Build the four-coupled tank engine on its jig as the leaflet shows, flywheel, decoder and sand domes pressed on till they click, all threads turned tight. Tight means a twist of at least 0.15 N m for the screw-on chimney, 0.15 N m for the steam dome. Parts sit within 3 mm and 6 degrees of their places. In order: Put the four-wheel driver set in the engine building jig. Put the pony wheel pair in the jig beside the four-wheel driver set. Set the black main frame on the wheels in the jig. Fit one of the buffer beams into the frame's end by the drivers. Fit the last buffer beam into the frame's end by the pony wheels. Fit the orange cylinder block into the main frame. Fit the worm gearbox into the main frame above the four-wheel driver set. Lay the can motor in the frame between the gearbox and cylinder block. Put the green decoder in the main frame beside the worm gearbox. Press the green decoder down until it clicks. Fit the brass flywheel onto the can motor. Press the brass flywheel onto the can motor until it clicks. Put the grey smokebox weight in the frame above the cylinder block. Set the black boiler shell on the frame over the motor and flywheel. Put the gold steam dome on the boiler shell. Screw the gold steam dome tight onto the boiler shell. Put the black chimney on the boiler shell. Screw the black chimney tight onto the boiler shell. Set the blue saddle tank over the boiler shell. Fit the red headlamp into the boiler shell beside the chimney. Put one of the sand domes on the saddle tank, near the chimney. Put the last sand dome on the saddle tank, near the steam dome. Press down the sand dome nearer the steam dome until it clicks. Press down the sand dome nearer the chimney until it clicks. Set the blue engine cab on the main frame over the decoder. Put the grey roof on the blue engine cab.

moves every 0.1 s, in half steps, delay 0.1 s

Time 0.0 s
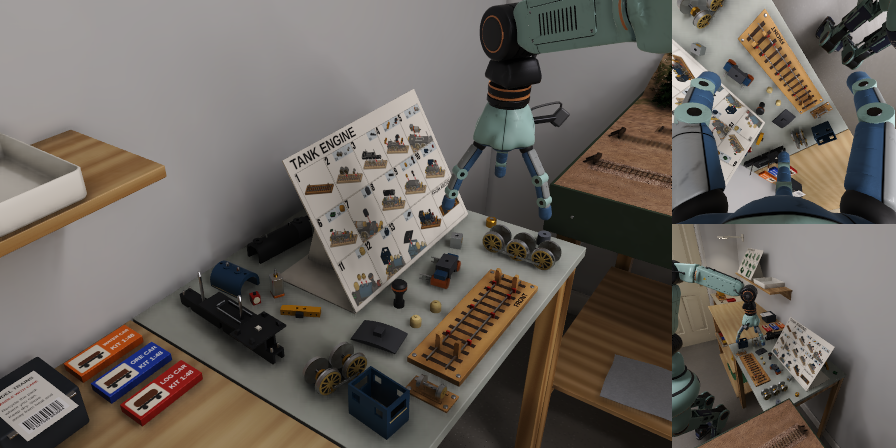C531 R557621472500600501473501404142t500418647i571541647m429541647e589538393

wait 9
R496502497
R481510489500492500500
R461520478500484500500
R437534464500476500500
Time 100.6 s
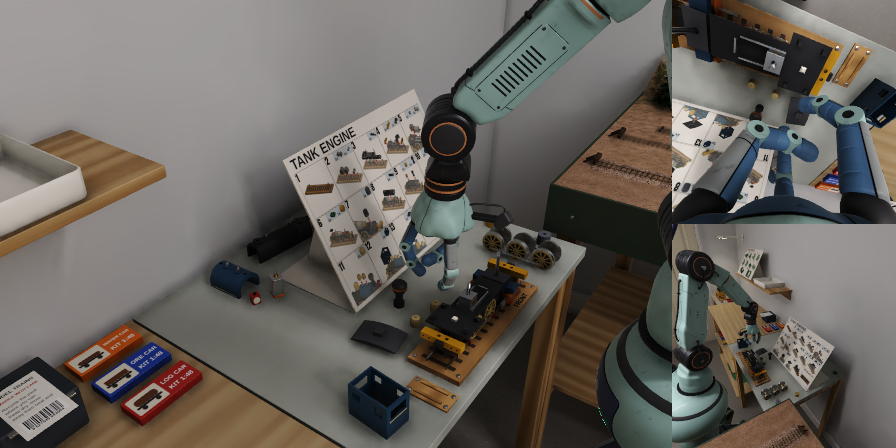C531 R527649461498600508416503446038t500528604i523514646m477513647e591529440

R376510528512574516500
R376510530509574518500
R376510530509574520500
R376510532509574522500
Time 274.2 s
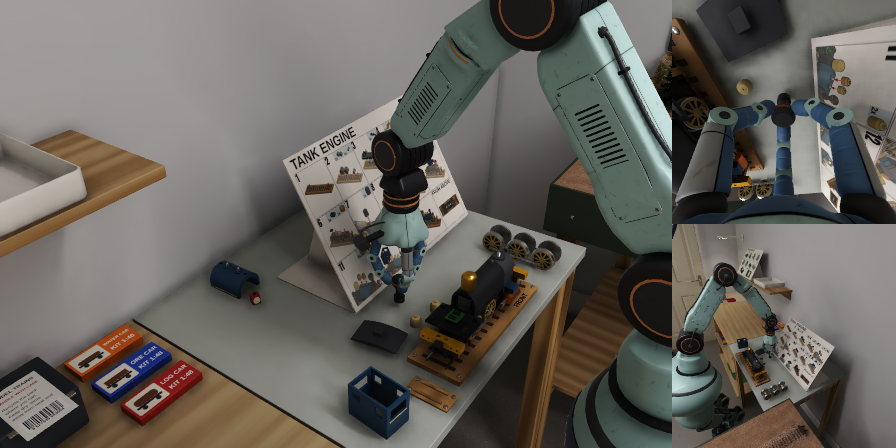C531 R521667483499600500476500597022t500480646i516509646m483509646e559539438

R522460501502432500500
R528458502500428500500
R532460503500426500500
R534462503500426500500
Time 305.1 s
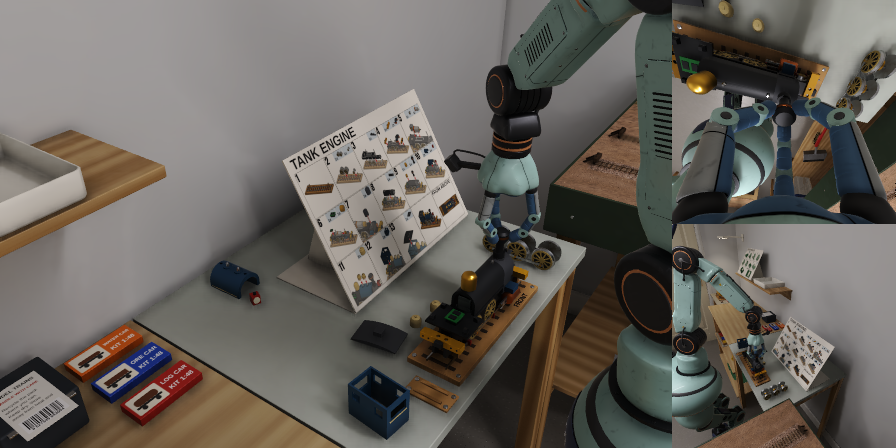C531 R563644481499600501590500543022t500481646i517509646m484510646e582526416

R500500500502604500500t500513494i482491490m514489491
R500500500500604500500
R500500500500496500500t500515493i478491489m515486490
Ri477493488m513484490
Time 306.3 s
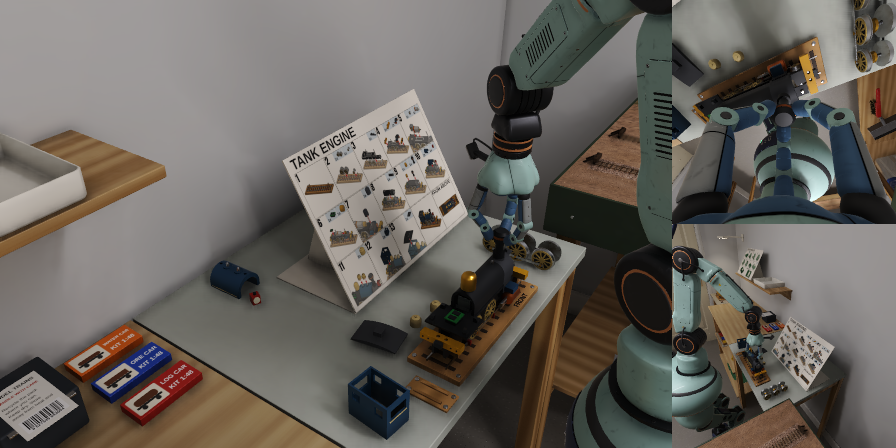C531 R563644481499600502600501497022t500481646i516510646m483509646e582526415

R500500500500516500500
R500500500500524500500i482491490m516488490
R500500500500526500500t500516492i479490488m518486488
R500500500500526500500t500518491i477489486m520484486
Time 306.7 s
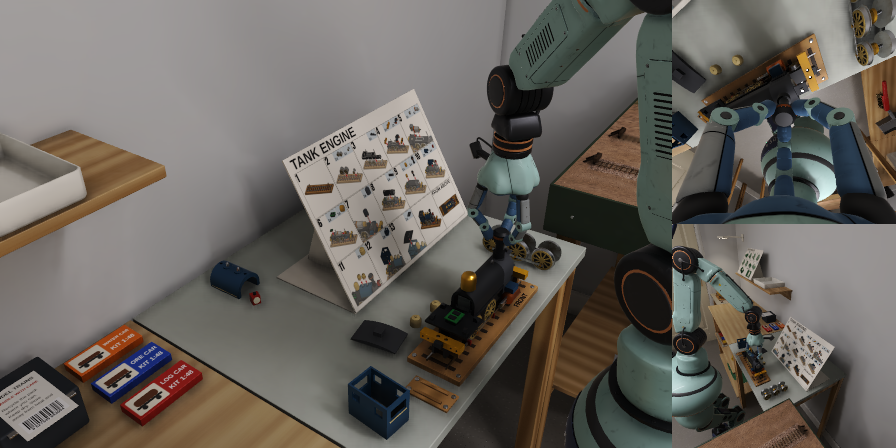C531 R563644481499600502598501483022t500481646i517508646m484511646e582526415

R500500500500528500500t500519490i475489485m520482486
R500500500500524500500i474490485m518482486
R500500502500516500500i473492485m517481487
R500500502500512500500
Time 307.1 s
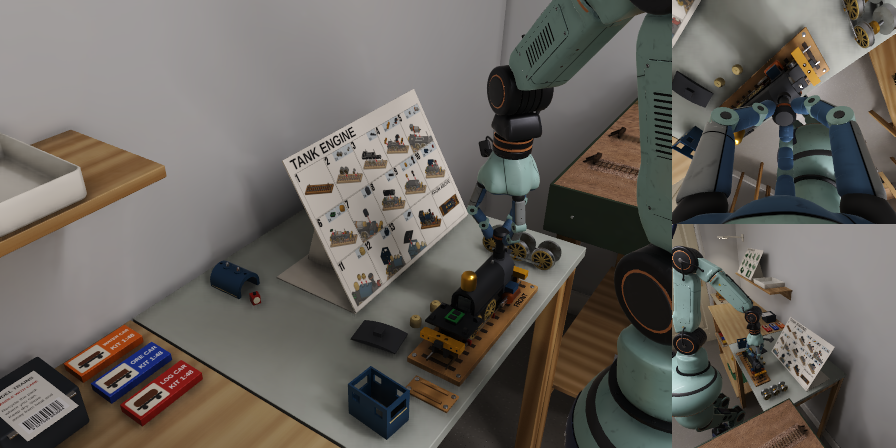C531 R563644481499600502595501468022t500481646i518507646m486511645e582526415

R500500500500512500500m516480487
R500500500500498500500
hold
Rt501519491i472493485m516479487
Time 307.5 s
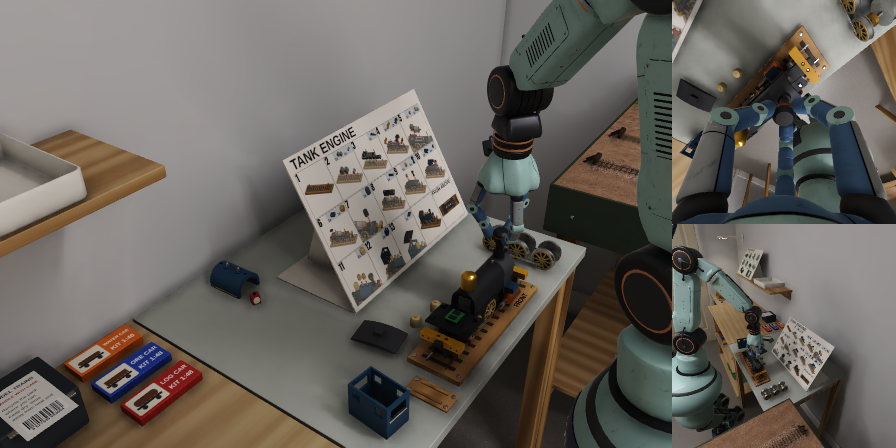C531 R563644481499600502594501467022t500481646i518507646m486511645e582526415

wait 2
Rt500513494i482493491m513488491
Rt500503499i495499499m503496499
Rt500498500i501501500m499501500
R500500500500500500500t500496500i502502500m497501500
Rt500495500i504503500m495502500
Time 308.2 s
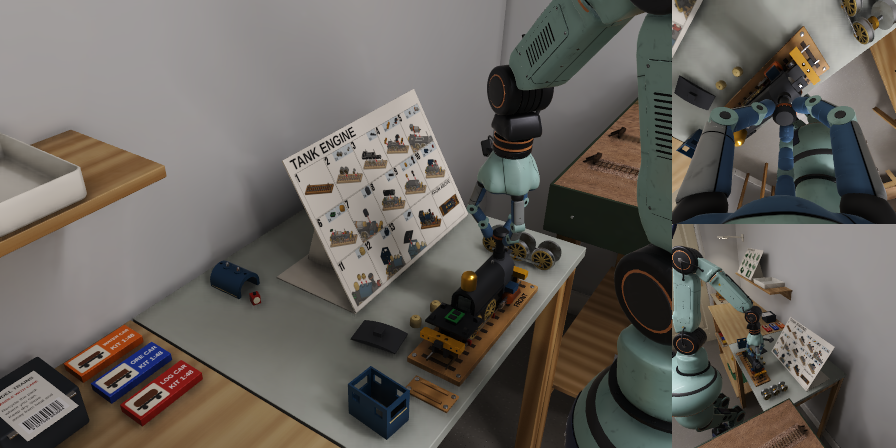C531 R563644481499600502594501467026t500479647i520509647m484513646e582526415

Rt500495500i504504500m493501500
Ri502503500
Rm497500501
hold
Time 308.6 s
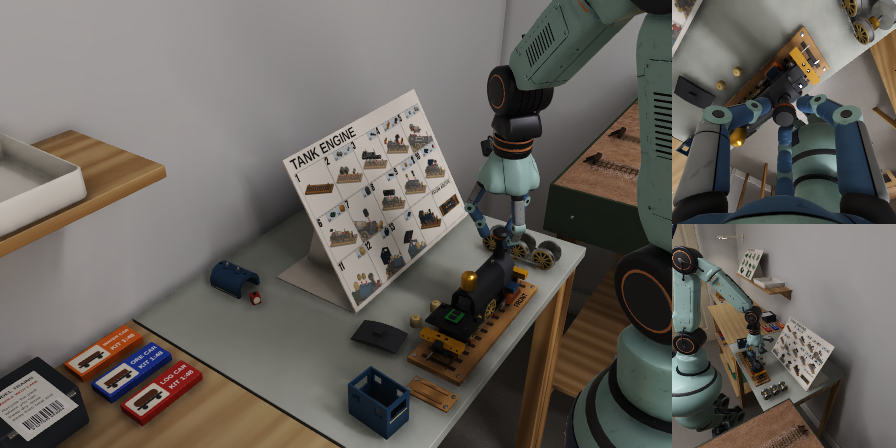C531 R563644481499600502594501467036t500474647i523512647m478514647e582526415

Ri500501500
R500494500m500499500
R500476500
R498462500500498500500
R496466501500488500500
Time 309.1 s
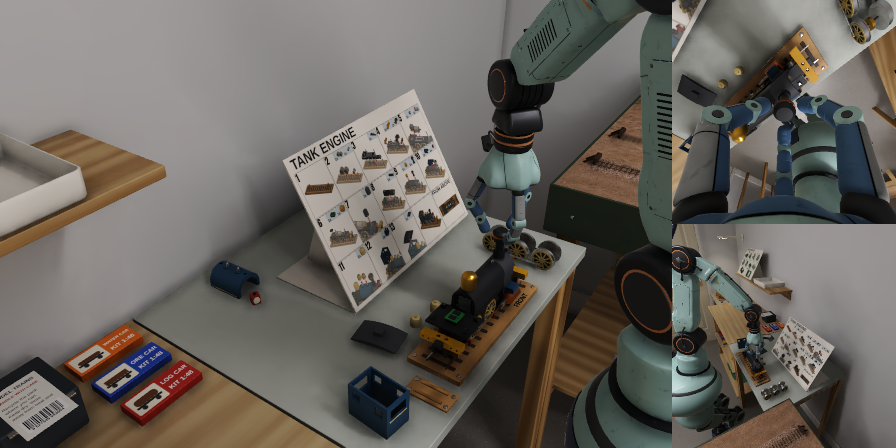C531 R563639481499600502595501468036t500474647i523513647m477513647e583525412

R490480502500472500500
R475492502502452500500
R459498502502436500500
R445504500502426500500
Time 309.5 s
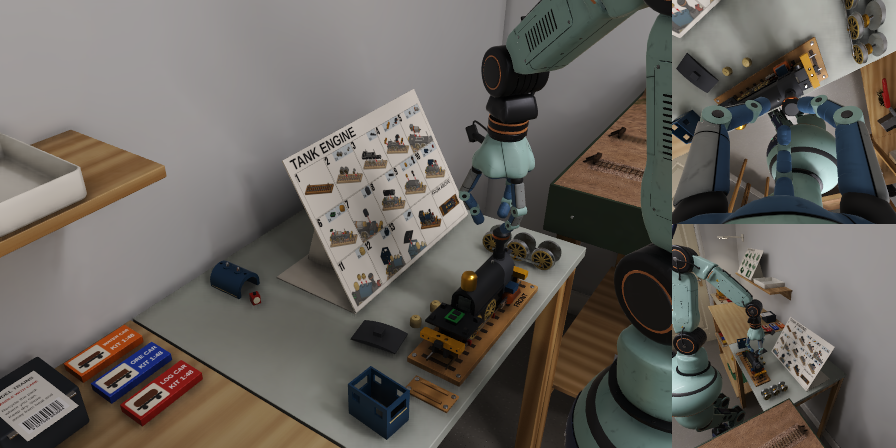C531 R558637481499600503600501500036t500474647i523513647m477513647e583525412

R436508496504424503500
R426508495504424503500
R420506492504424501500
R414506491504422501500
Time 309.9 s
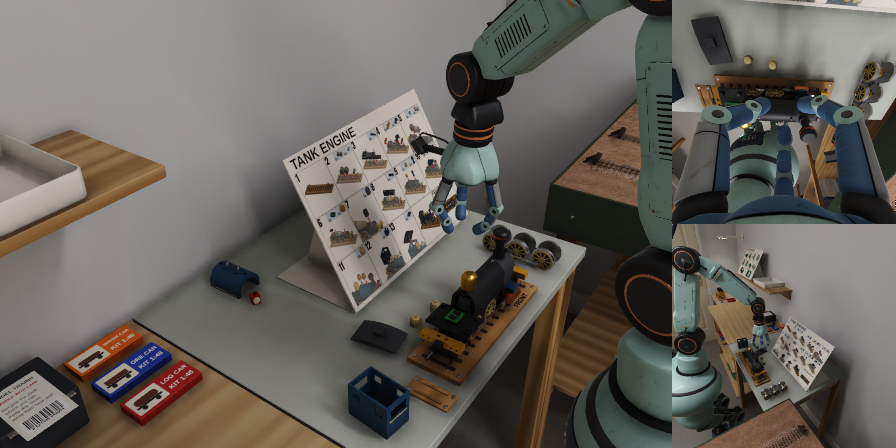C531 R539639480497600505579500561036t500474647i523513647m477513647e580526416

R413508489504422501500
R411508489504424501500
R409506488504424501500
R409506488506424501500
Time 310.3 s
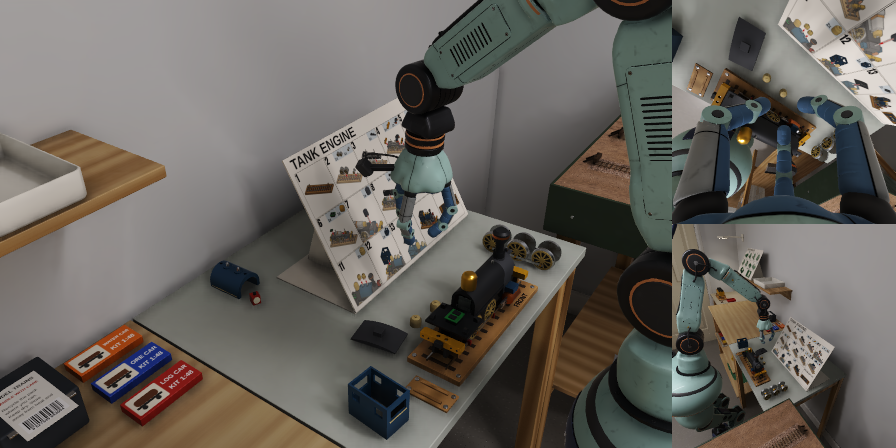C531 R522640477496600505538497592036t500474647i523513647m477513647e573529421

R407508488506424501500
R407508488506424501500
R408506490506422499500
R408506492506422499500
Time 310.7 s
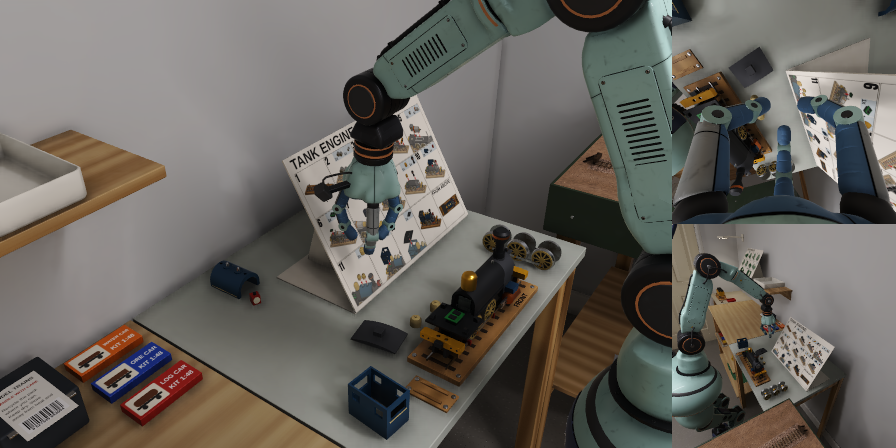C531 R499642475493600507474491596036t500474647i523513647m477513647e563533425

R410508493508424499500
R414508495508424499500
R417508500509424497500
R420510510509424497500
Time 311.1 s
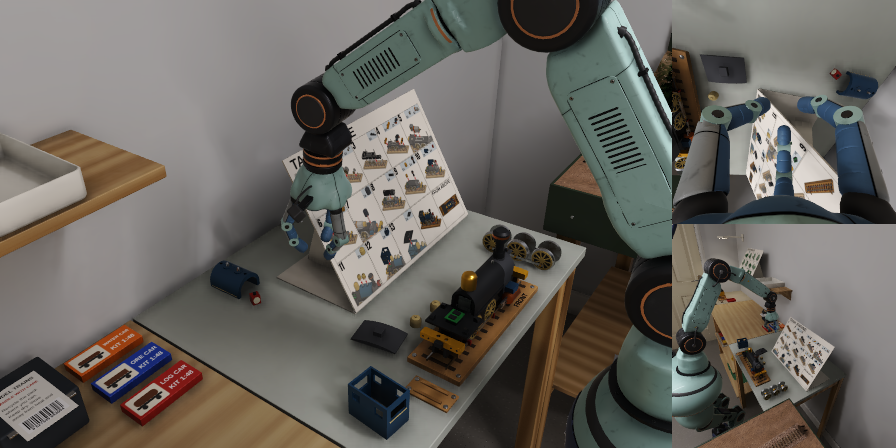C531 R482643474491599509430488571036t500474647i523513647m477513647e552539429

R424514521509422497500
R430518538509424497500
R432522550510424498500
R431526556510424498500
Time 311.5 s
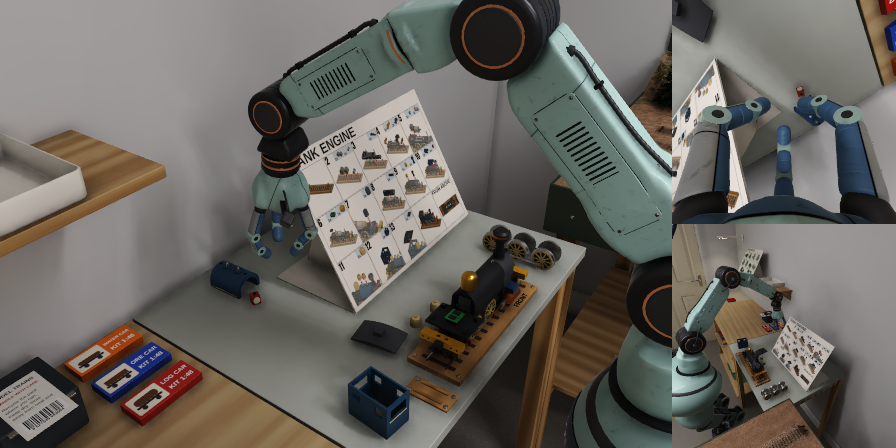C531 R464648483489599510402488512036t500474647i523513647m477513647e541550435

R433528557510424498500
R433528553512422498500
R435530543513422496500
R436536533513424496500
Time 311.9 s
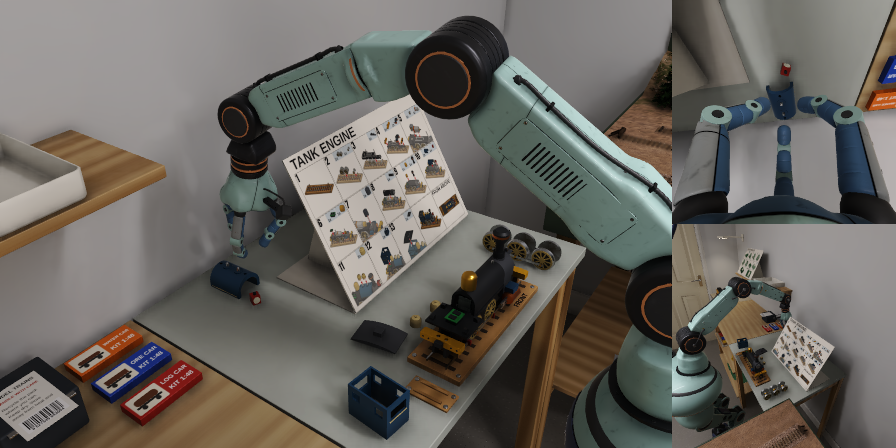C531 R451653493487599511408492462036t500474647i523513647m477513647e530565443

R440540523513428496500
R452540513511438496500
R467538507509450497500
R483534506506468499500
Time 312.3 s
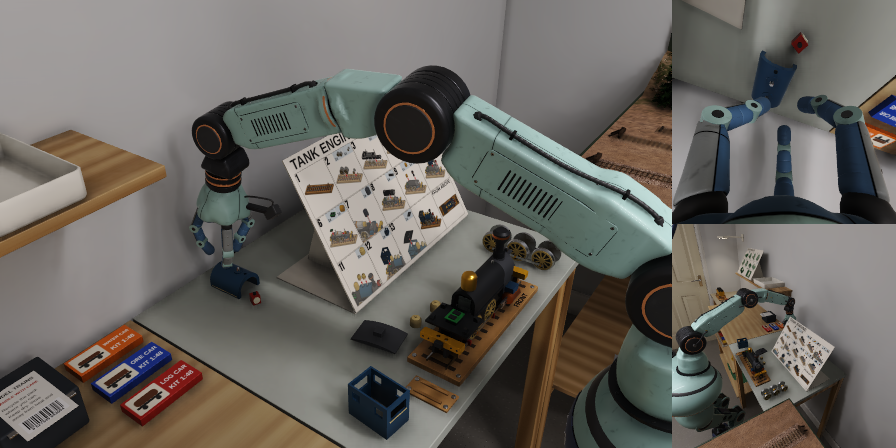C531 R441662497486598512436500423036t500474647i523513647m477513647e523580446

R493526503504486501500
hold
hold
hold
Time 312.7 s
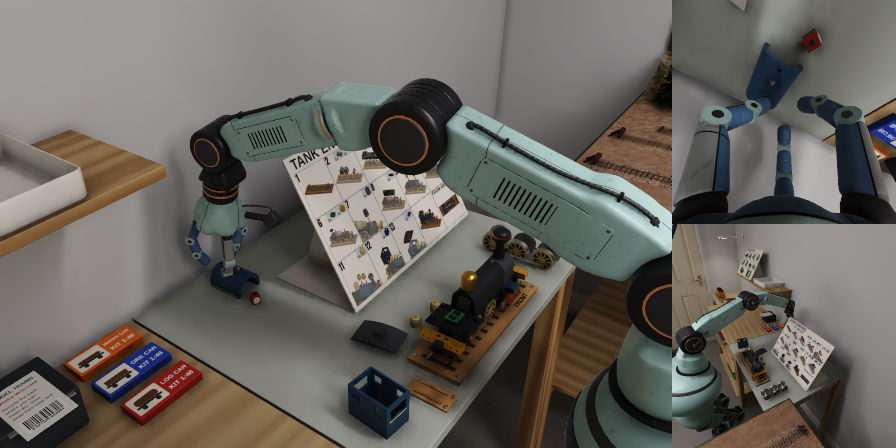C531 R440665497485598513441501419036t500474647i523513647m477513647e522582447

R500500500
R500500500500498500500
hold
hold
Rt500487500i495498500m504497500
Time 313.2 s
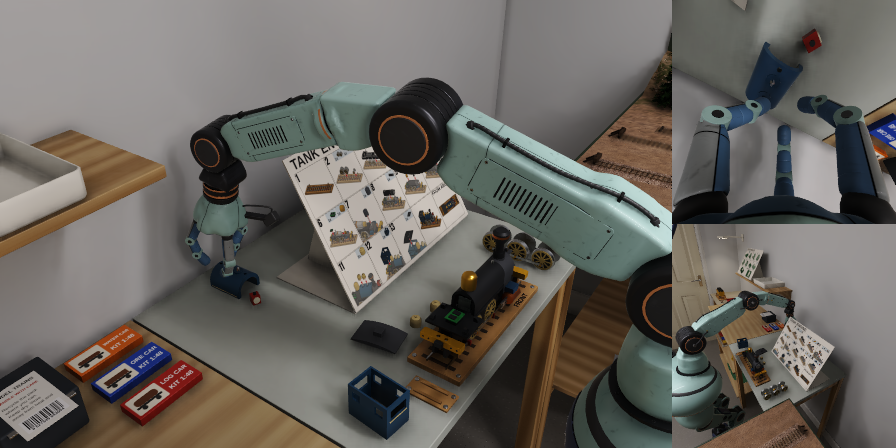C531 R440665497485598513442501419036t500474647i523513647m477513647e522582447

Rt500469501
Rt500464501i496498500m504498500
Rt500472499
Rt500483499
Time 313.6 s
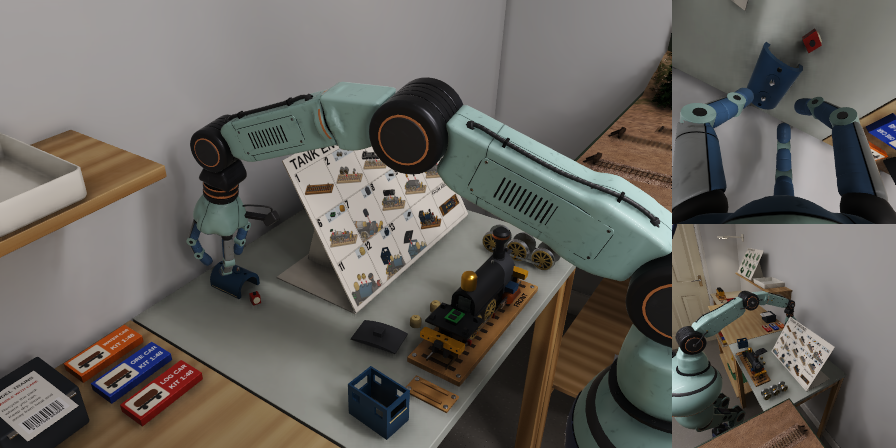C531 R440665497485598513442501419052t500441648i519511647m481511647e522582447

Rt500491499
hold
hold
hold
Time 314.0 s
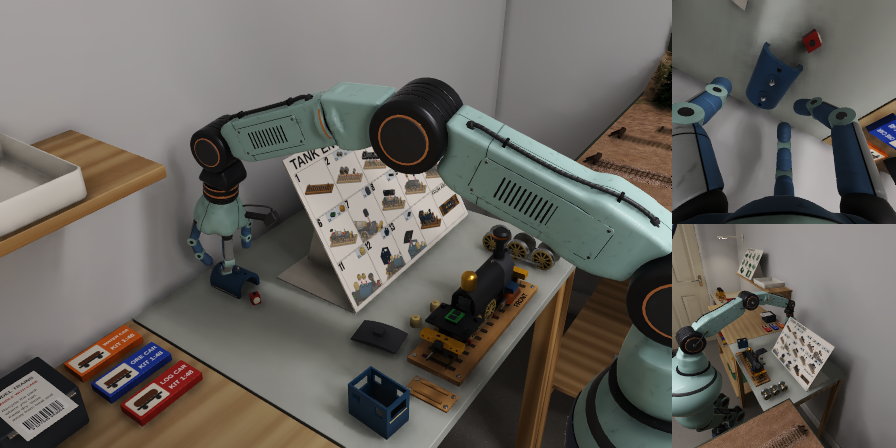C531 R440665497485598513442501419059t500429647i518511647m482511647e522582447

R502518500498502500500t500496500
R502536500498504502500
R502548502
R502550500
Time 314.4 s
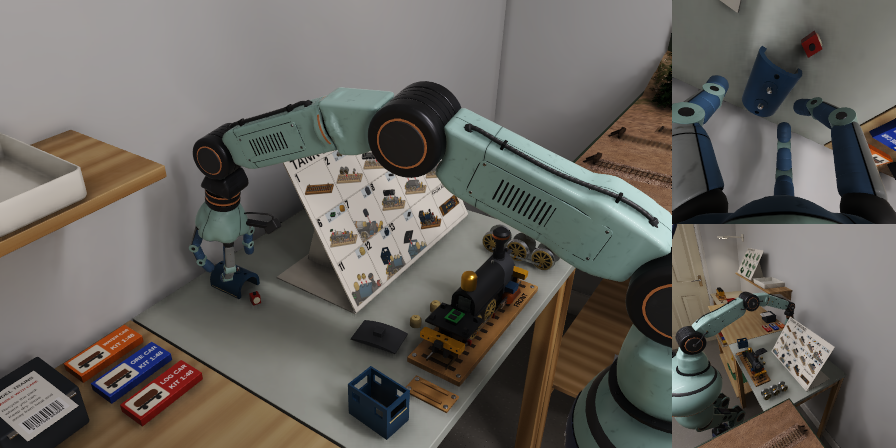C531 R440672497484598512440500420062t500425647i518511647m482511647e521584447

R500544500
R500532500
R500516500
hold
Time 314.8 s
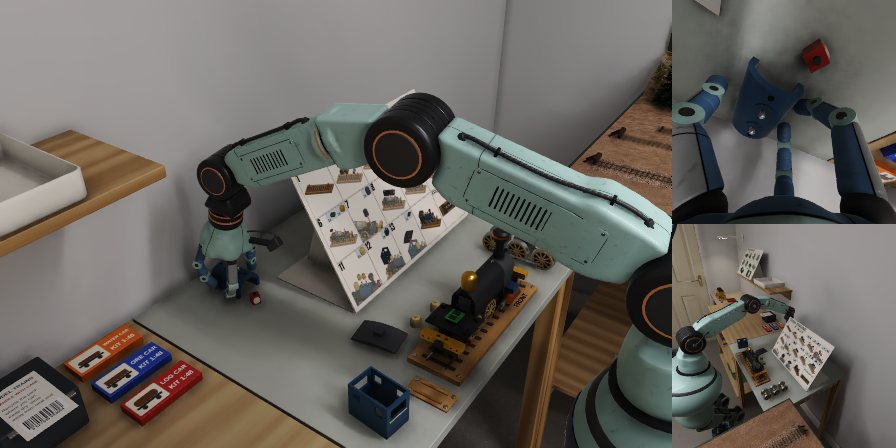C531 R440679497484598512440500420062t500425647i518511647m482511647e520588448

hold
Rt500508501
Rt500513503
Rt500514503
Rt500512501
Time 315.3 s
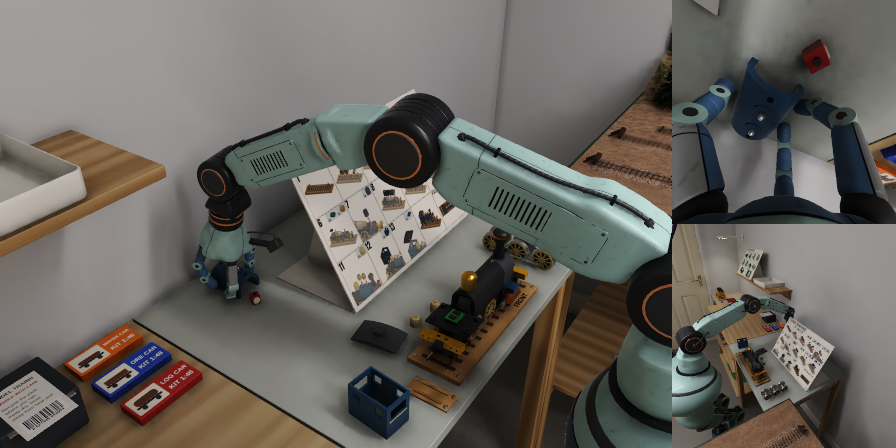C531 R440679497484598512440500420054t500437649i518511647m482511647e520588448

Rt500508500
Rt500508500
Rt500510500i500497500m500499500
Rt500512500i499496499m499497499
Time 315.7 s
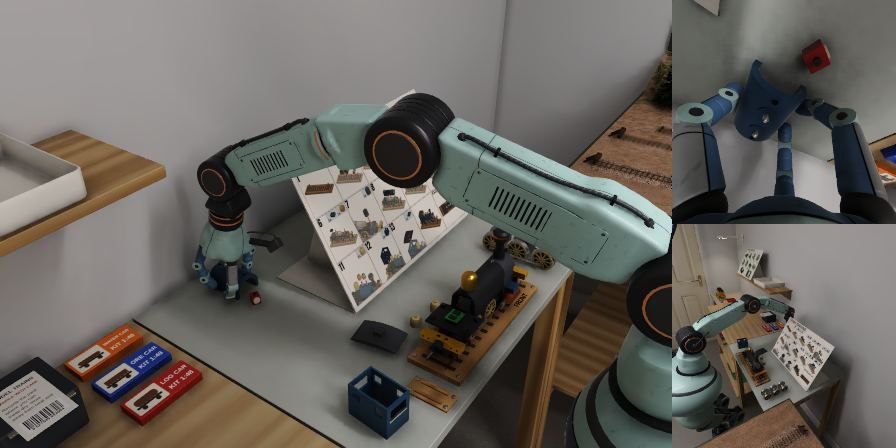C531 R440679497484598512440500420051t500443649i519513647m482512647e520588448

Rt500513500i499494498m499496499
Rt500514499i499492497m499494498
Rt500515499i498492497m500493498
hold
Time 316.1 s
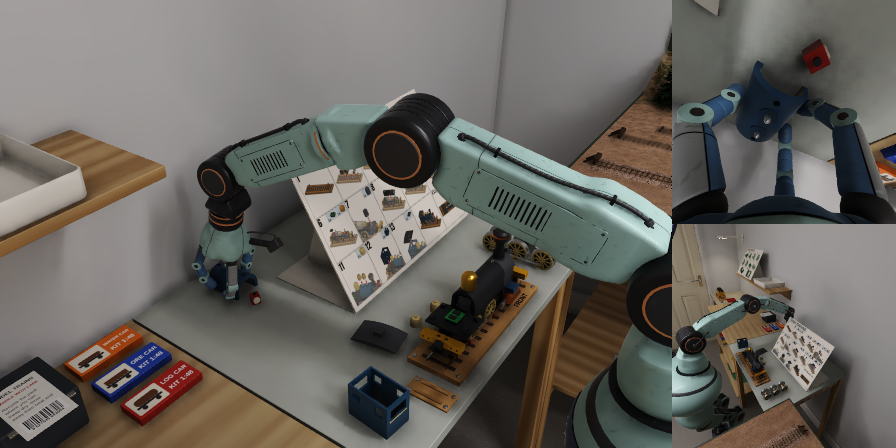C531 R440679497484598512440500420051t500444649i518513646m482513646e520588448

R502496500
R504484501498504500500
R510470500498508498500
R535460495498520498500
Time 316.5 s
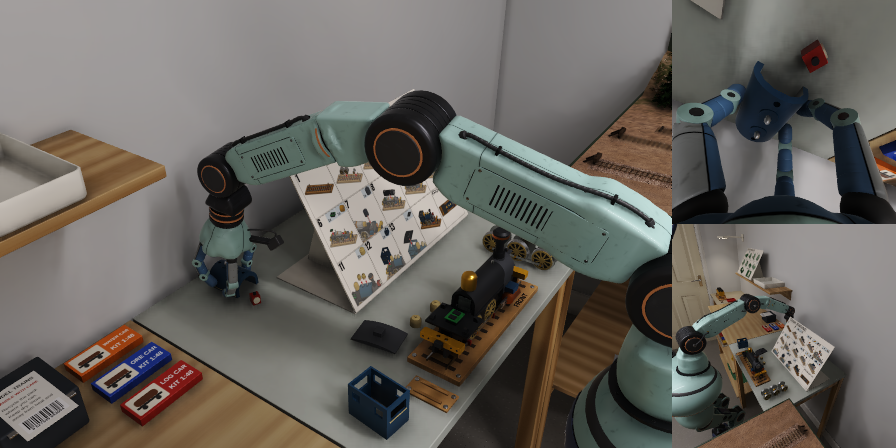C531 R441676497485598512438500422051t500445649i518513646m481513646e521585448

R559458487498532498500
R568462466496538497500
R567468443496542497500
R564468425496544497500
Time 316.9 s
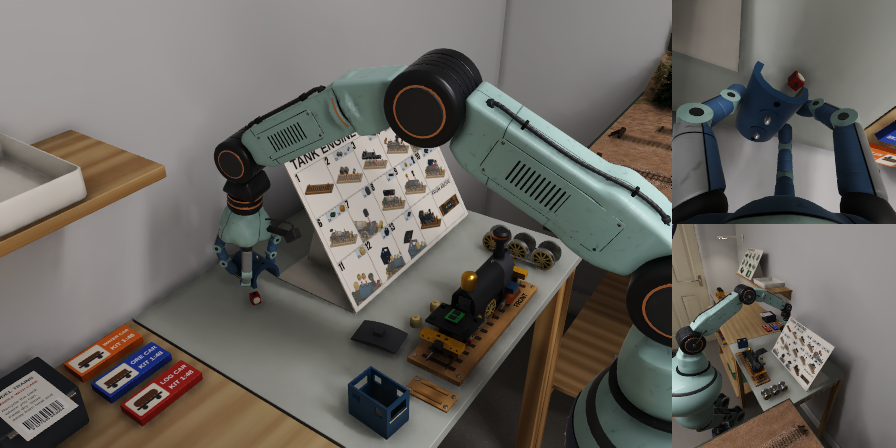C531 R455668490489599513419499442051t500445649i518513646m481513646e529567442

R565464417496544497500
R577460420499542496500
R587458432499540496500
R597458448498540498500
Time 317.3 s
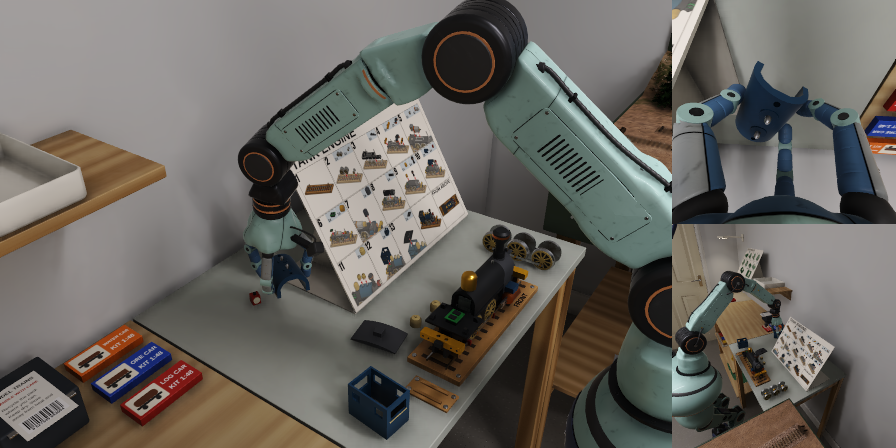C531 R474658472495599515404499474051t500445649i518513646m481513646e540549431

R602460465498538498500
R610462482498538498500
R612468497499538496500
R612470509501536496500
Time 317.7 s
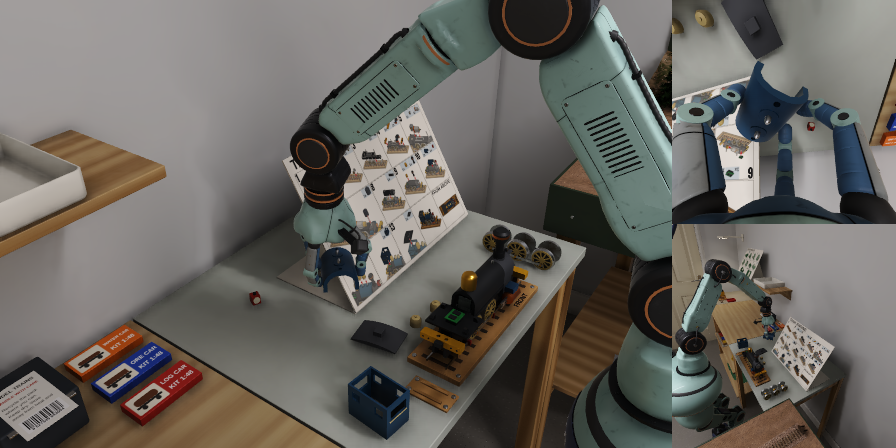C531 R495651469499599515400499499051t500445649i518513646m481513646e556536425

R613470515500536498500
R617472518502538498500
R615472517503538496500
R613470517503536496500
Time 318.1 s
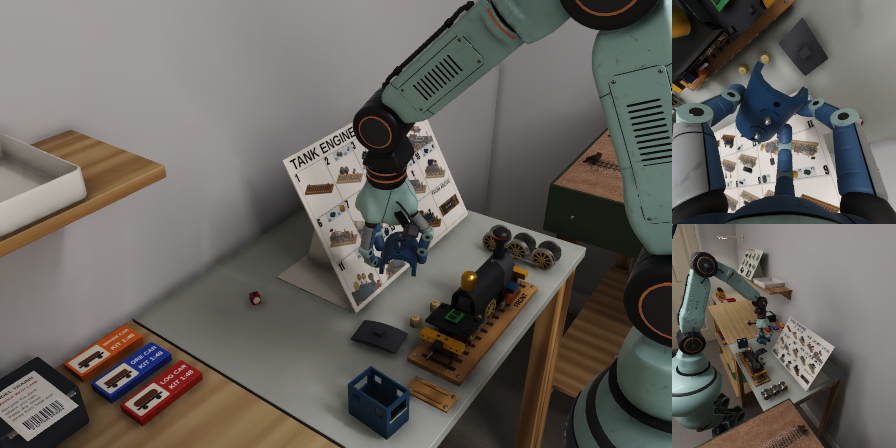C531 R523644472504599516404499529051t500445649i518513646m481513646e571529419

R611470515502536498500
R604468509504536499500
R592466506505534497500
R573474499505532497500
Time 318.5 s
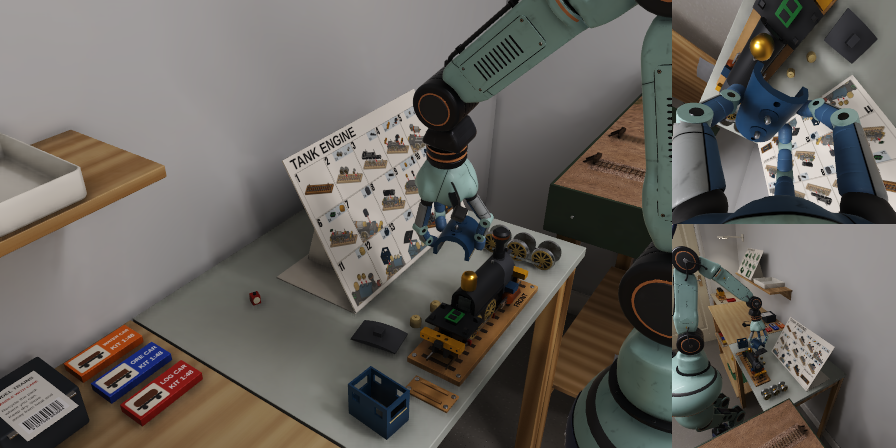C531 R545637474508598517415498553051t500445649i518513646m481513646e584525410

R553490496502530498500
R529516496502520498500
R508536499
R500540500
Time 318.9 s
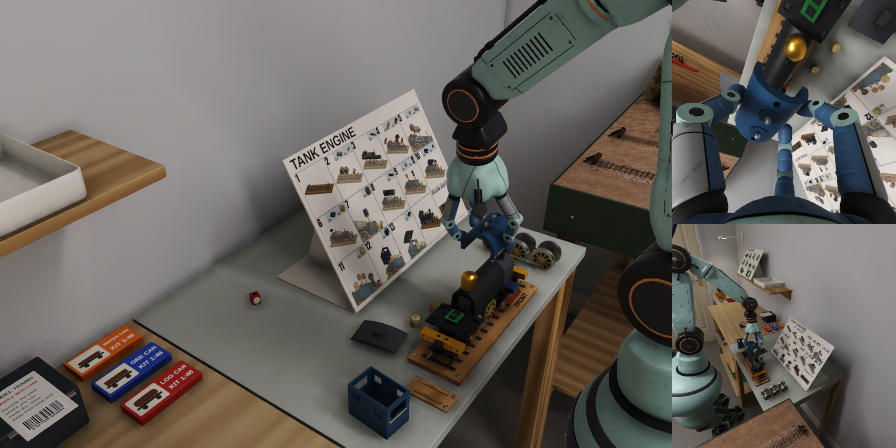C531 R550641473511598517422498563051t500445649i518513646m481513646e585525408

R498532500
R500520500
hold
hold
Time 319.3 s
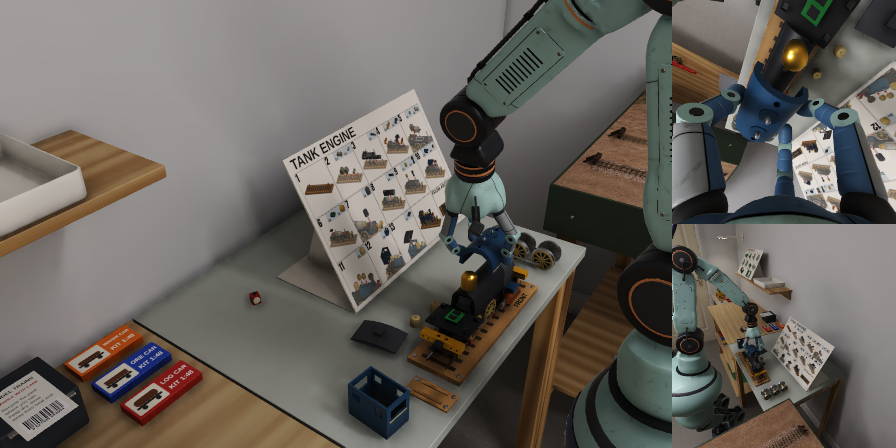C531 R550645473511598517422498563051t500445649i518513646m481513646e583525411

hold
R500500500
R498504500498500500500
R498508500
R498510500
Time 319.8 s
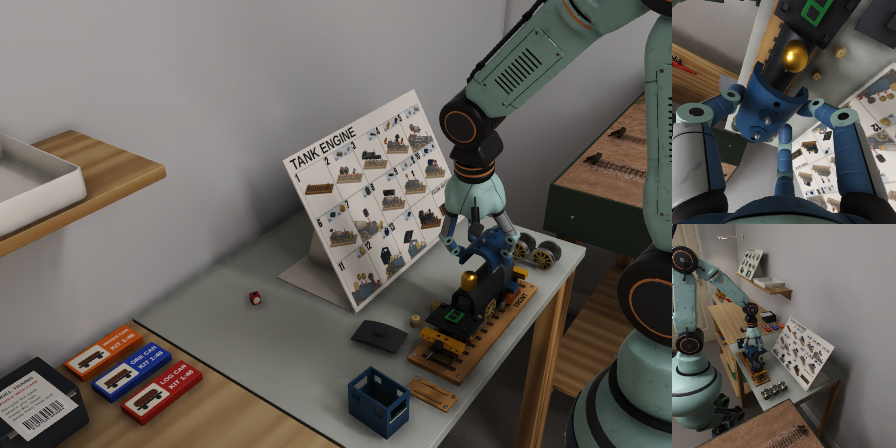C531 R550646473511598516422498563051t500445649i518513646m481513646e582526412

R500510500
R500510500
R500510500
R500510500
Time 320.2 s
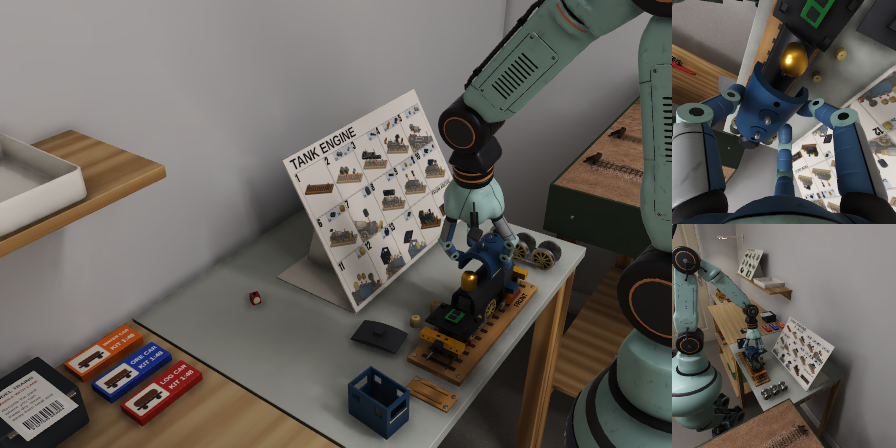C531 R550648473511598516422498563051t500445649i518513646m481513646e581526413

R500510500
R500510500
R500510500
R500510500
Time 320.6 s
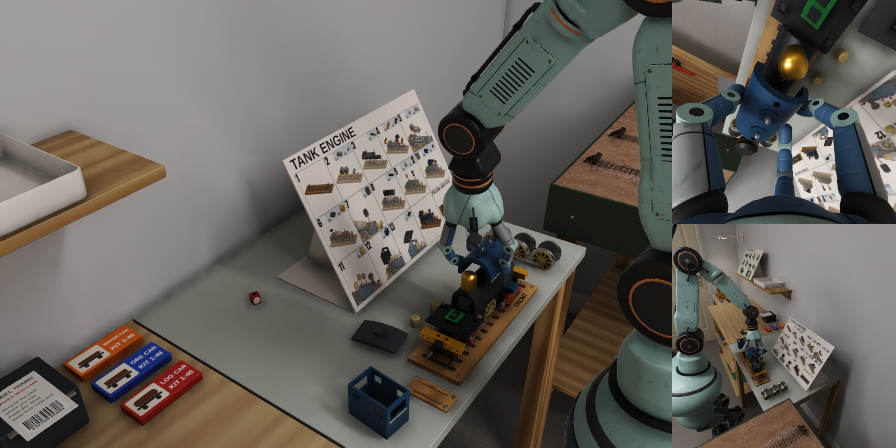C531 R550651473511598516422498563051t500445649i518513646m481513646e579526415

R500512500
R500512500
R500510500
R500510500
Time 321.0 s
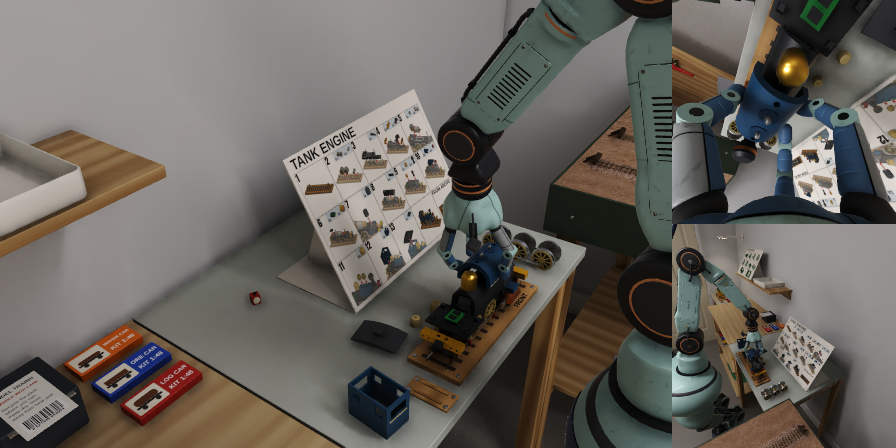C531 R550653473511598516422498563051t500445649i518513646m481513646e578527416

R500510500
R500510500
R500510500
R500510500
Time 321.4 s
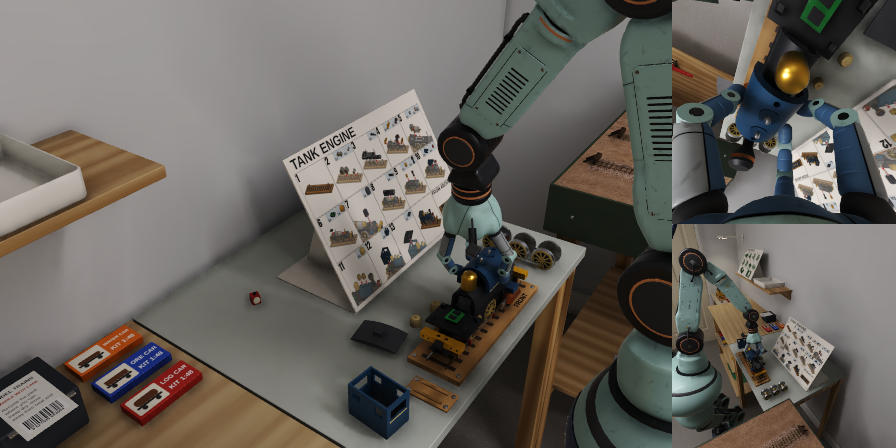C531 R550656473511598516422498563051t500445649i518513646m481513646e576527418

R500510500
R500510500
R500512500
R500512500
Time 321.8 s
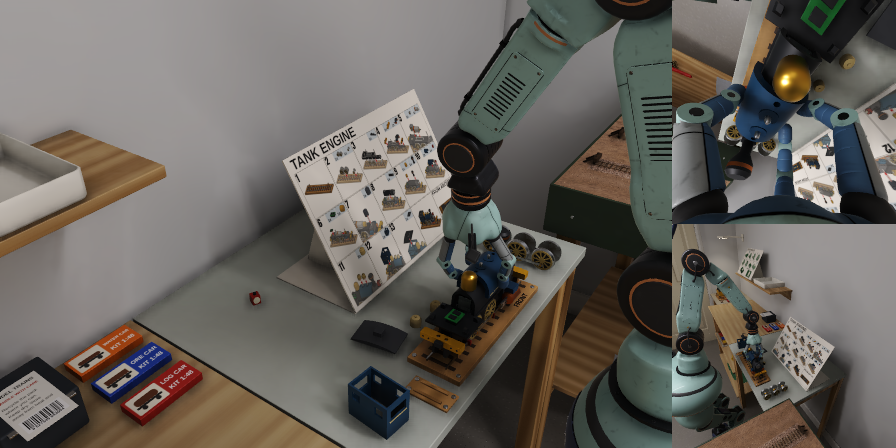C531 R550658473511598516422498562051t500445649i518513646m481513646e575528420

R500508500
R500498500
hold
hold
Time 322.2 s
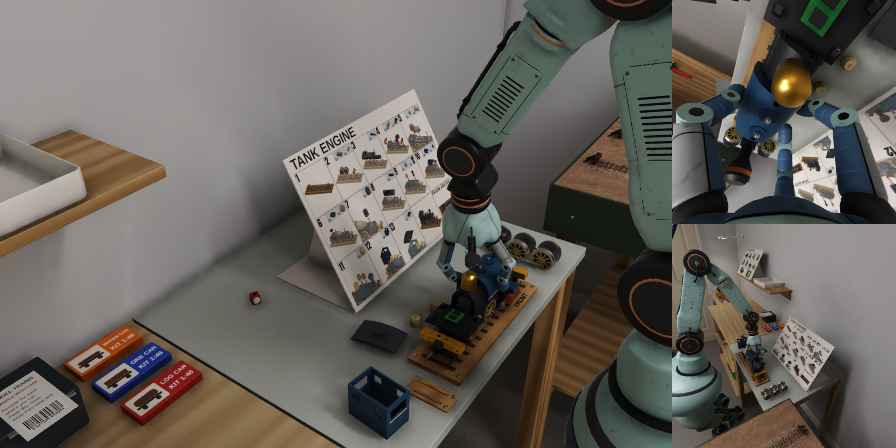C531 R550658473511598516422498563051t500445649i518513646m481513646e575528420

hold
hold
hold
hold
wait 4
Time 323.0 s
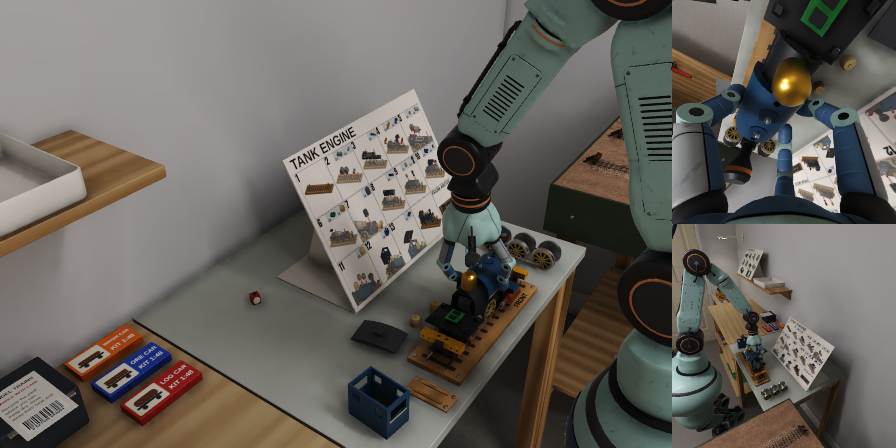C531 R550658473511598516422498563051t500445649i518513646m481513646e575528420

hold
hold
hold
hold
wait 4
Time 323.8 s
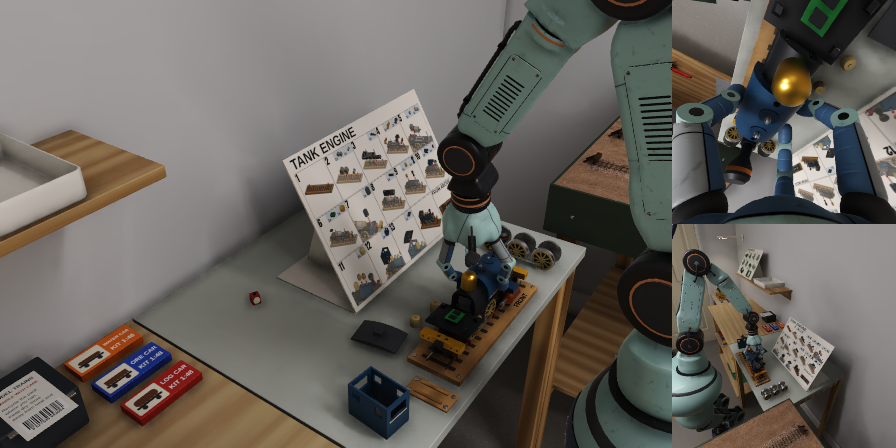C531 R550658473511598516422498563051t500445649i518513646m481513646e575528420

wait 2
R500502498
R500504498
R500506500500500498500
hold
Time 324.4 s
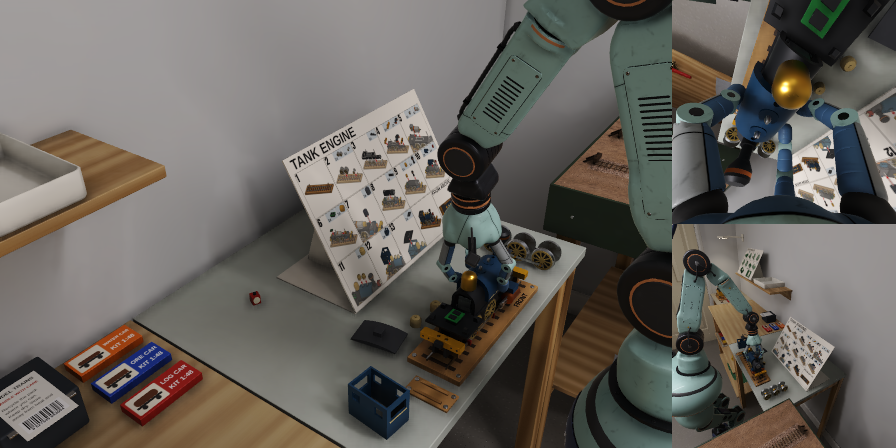C531 R550659473511598516422499563051t500445649i518513646m481513646e574528421

R500502500
R500502500
hold
R500502500
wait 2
Rt500508500i499496499m500499500
Rt500501500i500499500m500499500
Rt500498500i502501500m498501500
Rt500496500i504501500m496501500
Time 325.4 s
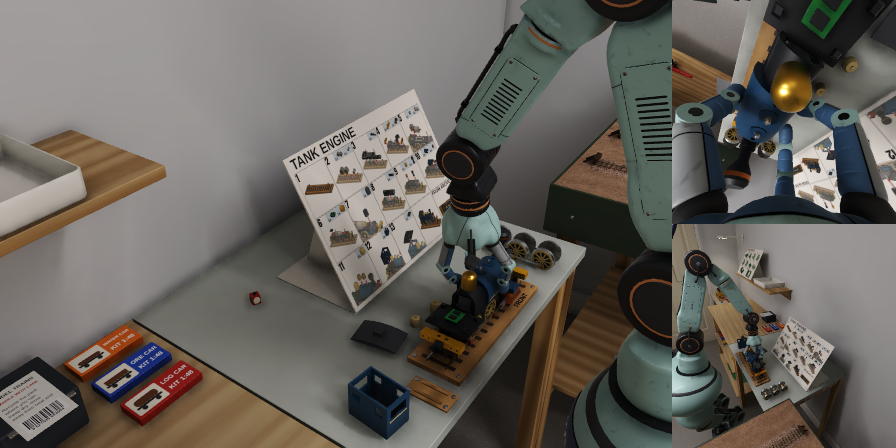C531 R550660473512598517422499563054t500442649i518514646m481514646e574529421

Rt500491500i514506500m487507500
Rt500478498i537518500m464519500
Ri536518500m465519500
Rt500489498i525513499m475513499
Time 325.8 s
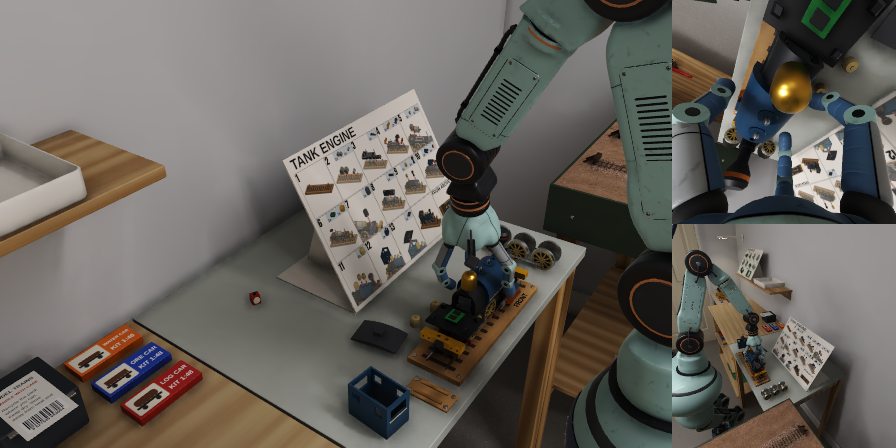C531 R550660473512598517422499563116t500422647i552530647m449531647e574529421

Rt500501499
Rt500506500
Rt500508500
Rt500509500
R500490500
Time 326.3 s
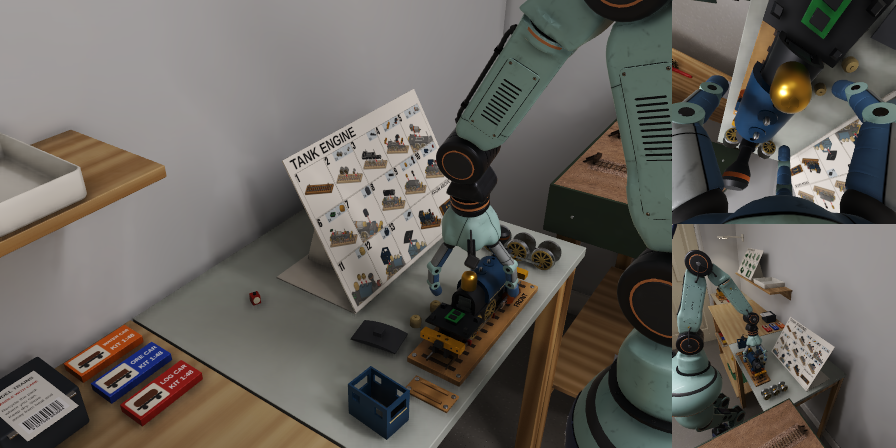C531 R550660473512598517422499563120t500429647i557533646m443533646e574529421

R500468500
R500452500
R498450500
R482452499500504502500
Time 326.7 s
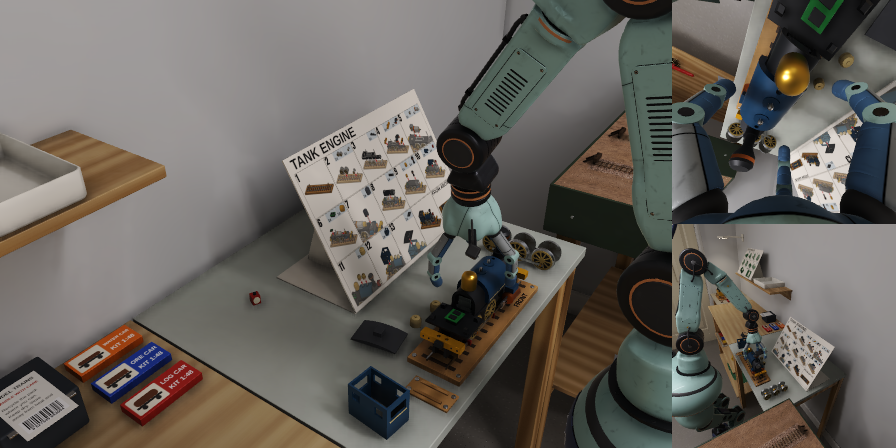C531 R550652473512598517422499563116t500433647i557533646m443533646e579526415

R456454497497508504500
R426462493497510504500
R400472491497512504500
R384484489495512505500
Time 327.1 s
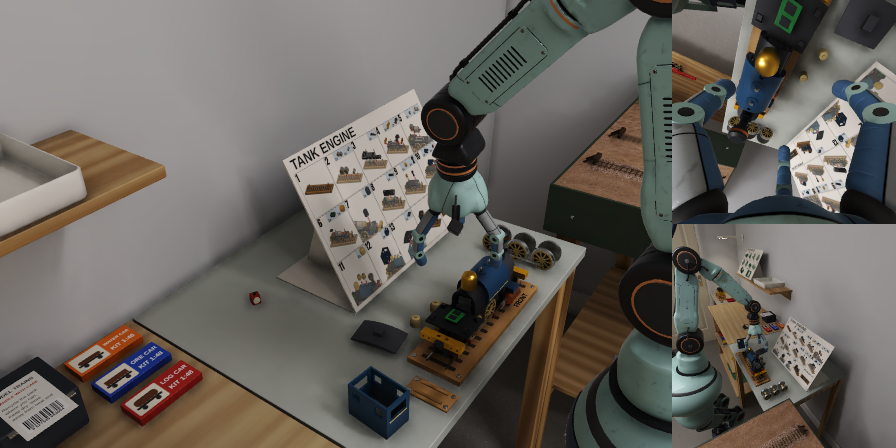C531 R538643472510598515426498567116t500433647i557533646m443533646e578527415

R379500486495512505500
R379512486497512506500
R378518488497510506500
R378522488495510505500
